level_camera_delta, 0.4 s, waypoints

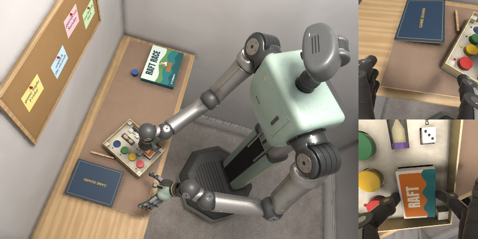R 26 1347 498, 4 100 5, 64 -6 77, 55, tips 0 -38 145, 23 94 137, 0 35 146, -23 93 136. L 39 1290 277, -70 71 11, 17 1 99, 126, tips 0 75 145, 23 -74 147, 0 -74 147, -23 -74 146. Base. Camera 1408, 12 89 44, 99 -14 0

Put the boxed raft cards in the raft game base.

R500502500500500500485t500503499i500503498m500496500r500501500 L500500500500500500500t500501500i500500500m500500500r500500500 B500500500
